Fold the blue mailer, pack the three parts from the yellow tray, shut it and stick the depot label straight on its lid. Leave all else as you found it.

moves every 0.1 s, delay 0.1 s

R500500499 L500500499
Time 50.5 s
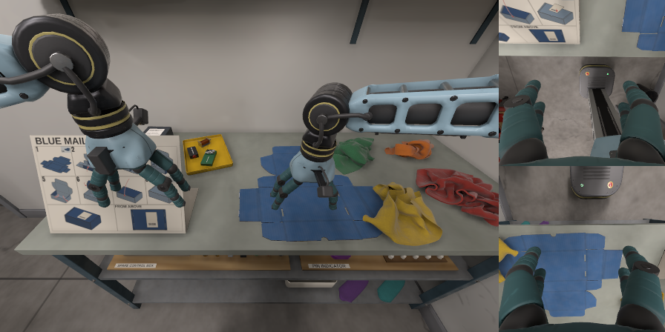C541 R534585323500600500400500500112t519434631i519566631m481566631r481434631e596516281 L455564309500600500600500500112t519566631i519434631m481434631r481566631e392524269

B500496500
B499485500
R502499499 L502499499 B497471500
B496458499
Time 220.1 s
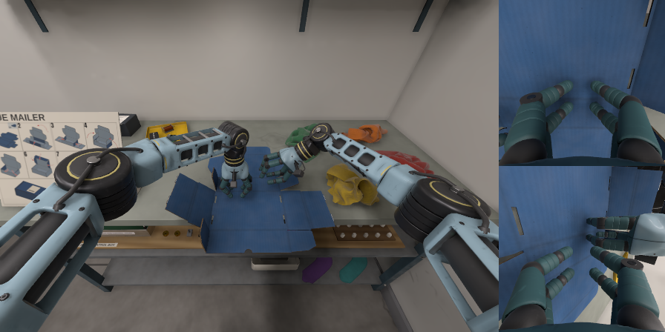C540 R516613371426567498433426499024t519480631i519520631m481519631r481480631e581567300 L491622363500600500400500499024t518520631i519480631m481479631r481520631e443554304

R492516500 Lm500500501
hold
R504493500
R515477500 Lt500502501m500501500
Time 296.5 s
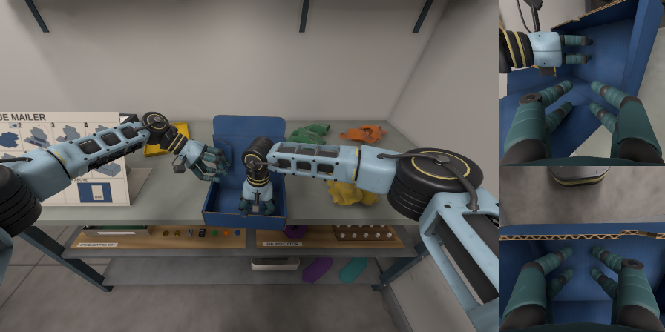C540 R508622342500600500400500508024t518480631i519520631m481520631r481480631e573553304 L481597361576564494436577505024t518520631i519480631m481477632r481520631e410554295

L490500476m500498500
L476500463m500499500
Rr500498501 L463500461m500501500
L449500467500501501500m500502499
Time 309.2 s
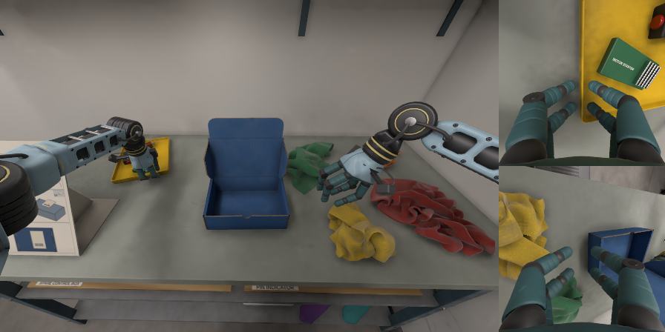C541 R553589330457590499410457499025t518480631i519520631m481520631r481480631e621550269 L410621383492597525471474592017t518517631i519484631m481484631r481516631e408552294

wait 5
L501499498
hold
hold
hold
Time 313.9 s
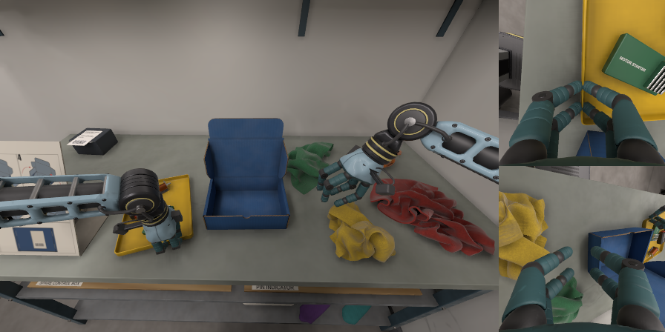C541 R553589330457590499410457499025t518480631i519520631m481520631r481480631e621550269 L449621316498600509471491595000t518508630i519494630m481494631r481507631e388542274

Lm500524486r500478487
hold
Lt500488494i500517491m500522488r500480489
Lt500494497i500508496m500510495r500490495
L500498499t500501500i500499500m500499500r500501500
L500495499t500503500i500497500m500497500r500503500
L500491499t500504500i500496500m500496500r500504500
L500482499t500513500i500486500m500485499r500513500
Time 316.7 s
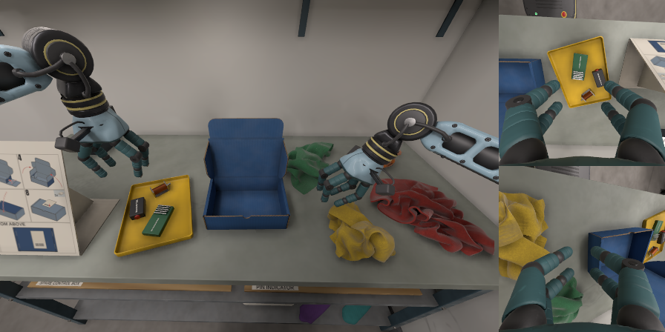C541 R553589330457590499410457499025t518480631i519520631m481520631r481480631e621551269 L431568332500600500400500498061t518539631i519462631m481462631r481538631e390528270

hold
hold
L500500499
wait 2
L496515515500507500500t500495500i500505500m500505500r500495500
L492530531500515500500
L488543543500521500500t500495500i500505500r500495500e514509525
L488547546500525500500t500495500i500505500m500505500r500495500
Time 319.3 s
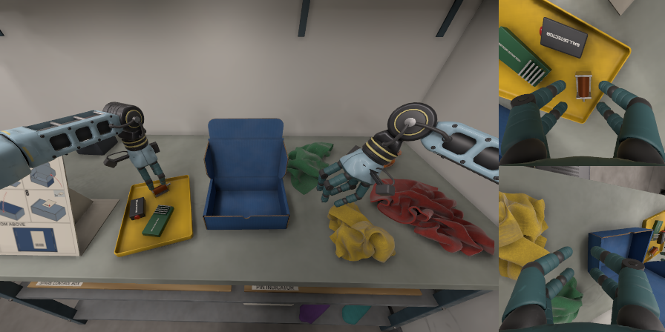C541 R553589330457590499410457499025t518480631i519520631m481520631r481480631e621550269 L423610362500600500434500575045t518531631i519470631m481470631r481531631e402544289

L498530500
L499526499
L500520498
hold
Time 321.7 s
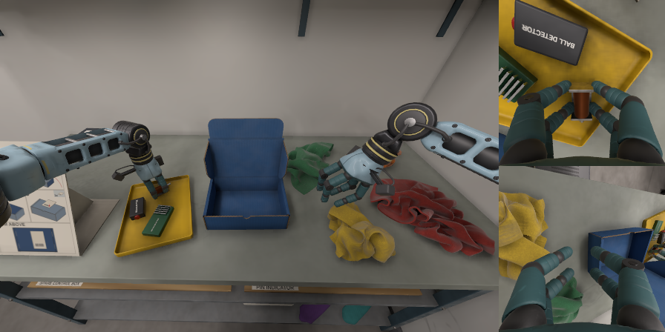C541 R553589330457590499410457499025t518480631i519520631m481520631r481480631e621550269 L422621363500600500434500575026t518520630i519478631m481483631r481516631e403549290

L501483499500499500500i500523491
L501463498500494500500t500486495
L504447494500488500500e499475495
L515444482500480500500
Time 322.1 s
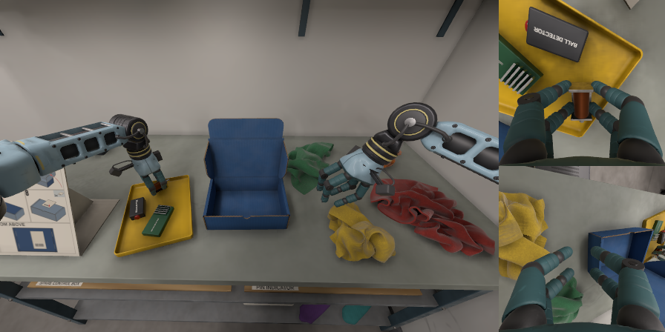C541 R553589330457590499410457499025t518480631i519520631m481520631r481480631e621550269 L423611362500600500430500572026t518520630i519478631m481483631r481516631e402544289

L529452467500473500500
L540467455500468500500
L546479449500465500500
L552488448499465500500
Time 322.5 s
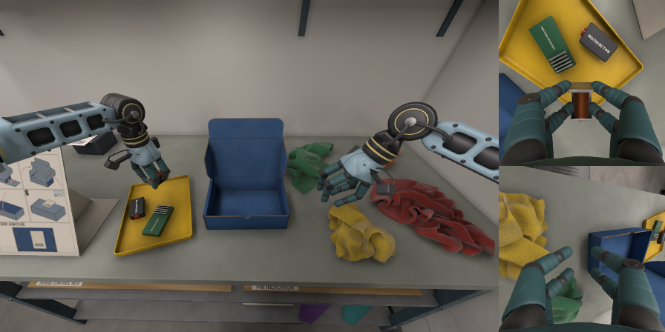C541 R553589330457590499410457499025t518480631i519520631m481520631r481480631e621550269 L434598351500600501411499545026t518520630i519478631m481483631r481516631e398536283

L556493451499465499500
L562496459499467499500
L566498468499470499500
L570499479499479499500e535486523
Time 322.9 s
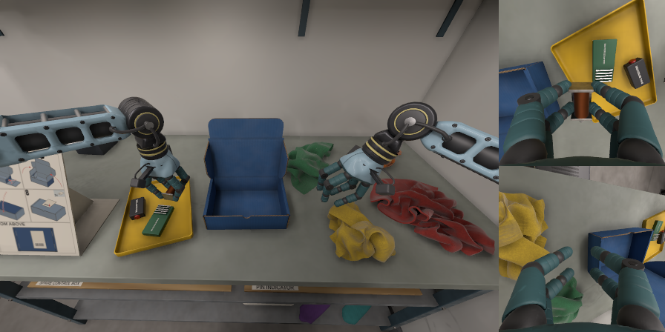C541 R553589330457590499410457499025t518480631i519520631m481520631r481480631e621550269 L454597337499600501400499509026t518520630i519478631m481483631r481516631e400532283

L572500489
L573502500
L573503510
L569505522
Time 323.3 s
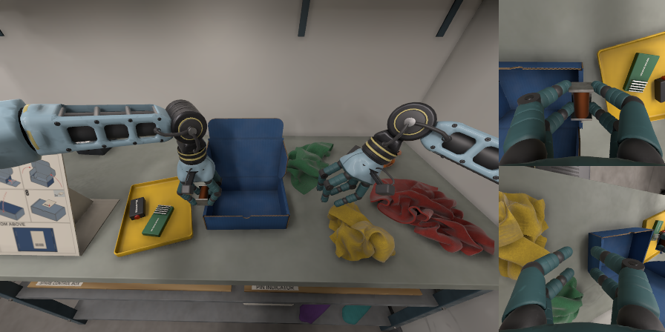C541 R553589330457590499410457499025t518480631i519520631m481520631r481480631e621550269 L477597336499600500400499499026t518520630i519478631m481483631r481516631e415529293

L563506532
L550506535
L537506533
L525504527i500524490
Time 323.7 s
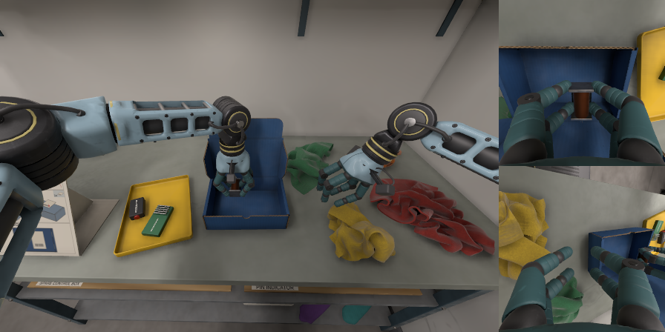C541 R553590330457590499410457499025t518480631i519520631m481520631r481480631e621550269 L495599347499600499400499499026t518520630i519478631m481483631r481516631e435533300

L516503519
L509501511
hold
L501500501
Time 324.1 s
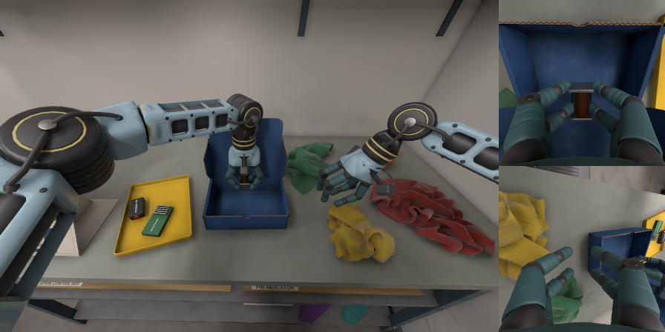C541 R553589330457590499410457499025t518480631i519520631m481520631r481480631e621550269 L499600352500600499400500499026t518520630i519478631m481483631r481516631e442536301

hold
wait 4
L498498499
hold
hold
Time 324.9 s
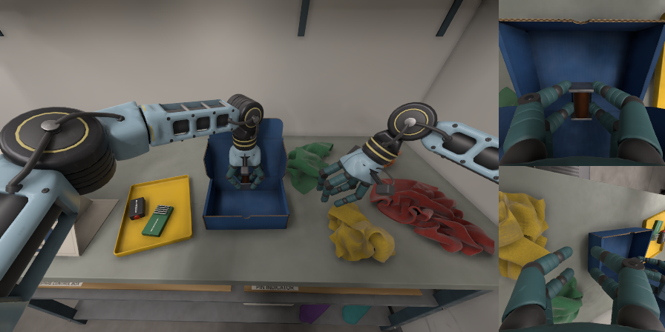C541 R553589330457590499410457499025t518480631i519520631m481520631r481480631e621550269 L499600352500600500400500499026t518520630i519478631m481483631r481516631e442536301

hold
L498510498
L498521498
L498532498
L499537498
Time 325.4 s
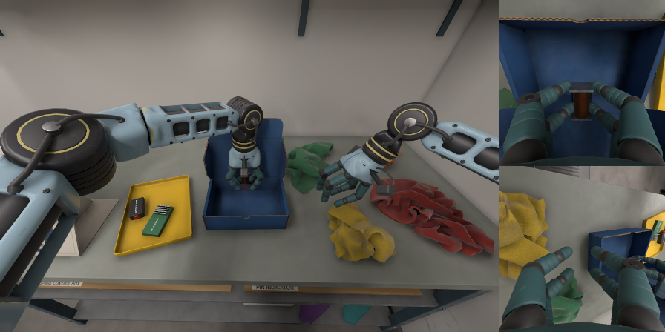C541 R553589330457590499410457499025t518480631i519520631m481520631r481480631e621550269 L499604352500600500400500499026t518520630i519478631m481483631r481516631e442539302

L499537498
L499534498
L499526499
L499519499
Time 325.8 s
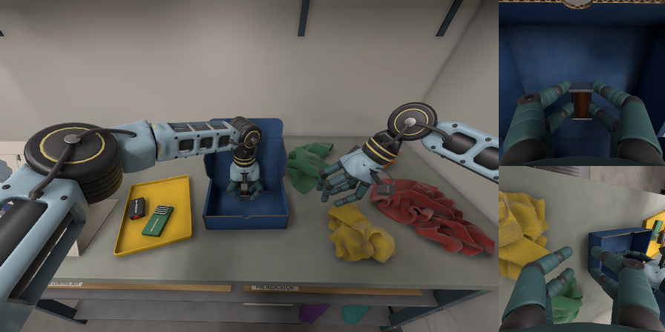C541 R553589330457590499410457499025t518480631i519520631m481520631r481480631e621550269 L499616352500600500400500499026t518520630i519478631m481483631r481516631e443544303

L499511499
L499506499
hold
hold
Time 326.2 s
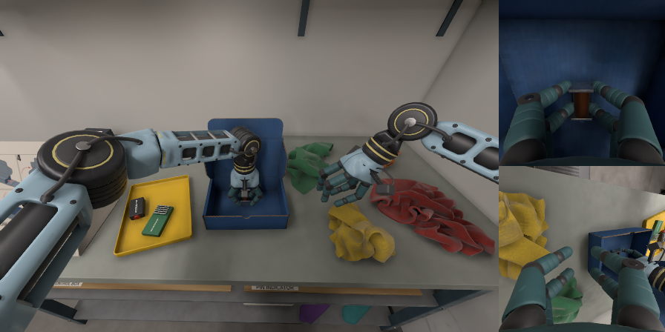C541 R553589330457590499410457499025t518480631i519520631m481520631r481480631e621550269 L499621352500600500400500499026t518520630i519478631m481483631r481516631e443546303

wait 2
L499499498t500493498i500513496m500512496r500489496
Lt500501500i500501500m500501500r500501500
Lt500502500i500498500m500498500r500502500
Lt500504500i500496500m500496500r500504500
Lt500505500i500494500m500491500r500508500
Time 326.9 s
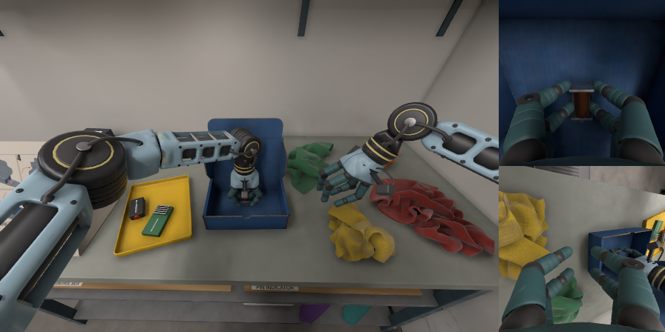C541 R553589330457590499410457499025t518480631i519520631m481520631r481480631e621550269 L499621352500600500400500499031t518523630i519476631m481481631r481519631e443546303

Lt500505501m500491500r500509500
Lt500502501i500499500m500494500r500506500
hold
L499496499i500501500
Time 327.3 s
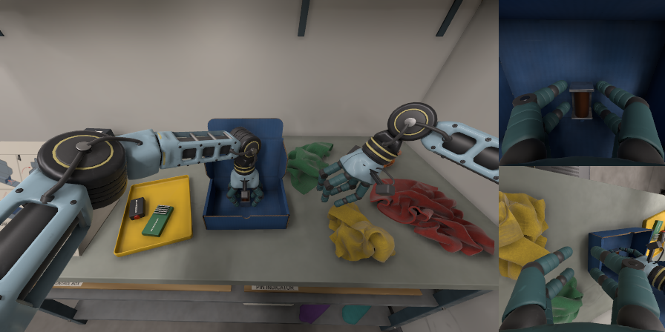C541 R553589330457590499410457499025t518480631i519520631m481520631r481480631e621550269 L499621352500600500400500499039t518527631i519472631m481473631r481527631e443546303

L499488499
L500471498
L502450495
L502440484
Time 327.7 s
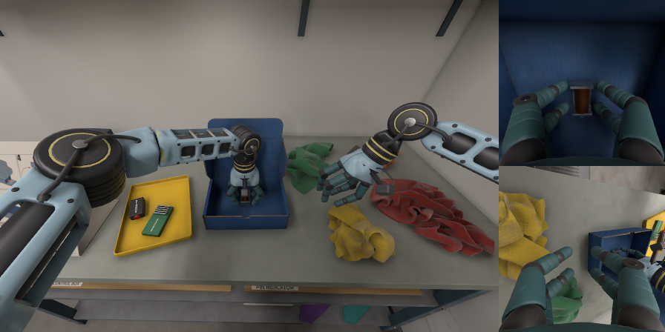C541 R553589330457590499410457499025t518480631i519520631m481520631r481480631e621550269 L499615352500600500400500499038t518527631i519473631m481473631r481527631e442542303

L500442466
L485456456
L461473458e450473483
L439486469
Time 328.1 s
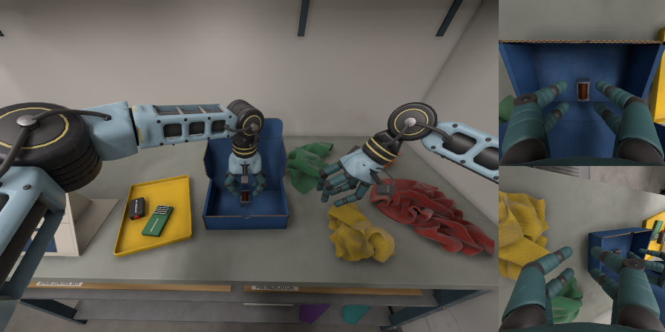C541 R553589330457590499410457499025t518480631i519520631m481520631r481480631e621551269 L497598342500600501400500499038t518527631i519473631m481473631r481527631e431531299

L426495481499501500500
L421498489499503500500
L419500492499504501500
L419500492499505501500
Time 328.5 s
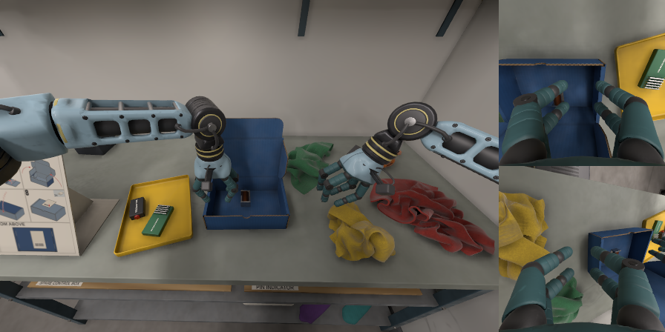C541 R553589330457590499410457499025t518480631i519520631m481520631r481480631e621550269 L475596336501600501400501500038t518527631i519473631m481473631r481527631e410529290

L419500490499506501500
L420502485499506501500
L422505480499506501500
L434513479499506501500e462517459
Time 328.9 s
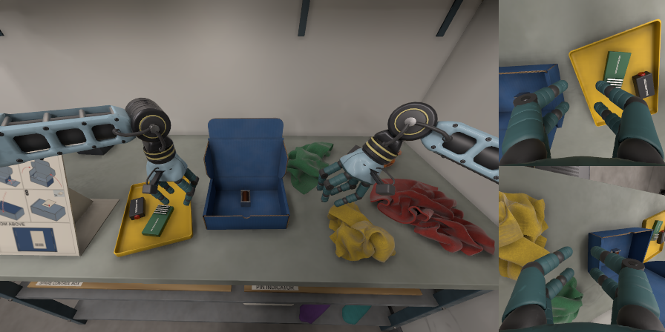C541 R553589330457590499410457499025t518480631i519520631m481520631r481480631e621550269 L448596333501600501400501507038t518527631i519473631m481473631r481527631e392534276

L454523483
L474529490499503501500
L488528495
L496521498
